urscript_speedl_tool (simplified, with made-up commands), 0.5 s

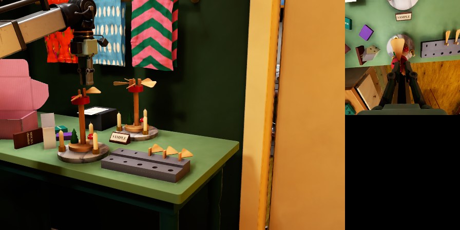R -286 170 1190, 1 100 1, 87 -1 -50, 12. Base. Camera 426, 0 24 97, 100 0 0

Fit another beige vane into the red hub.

speedl(in_tool([0.003, 0.199, 0.116, 0.02, 0.10, -0.05]), a=5)
rq_move(191)
set_base([0.000, 0.000, 0.000])
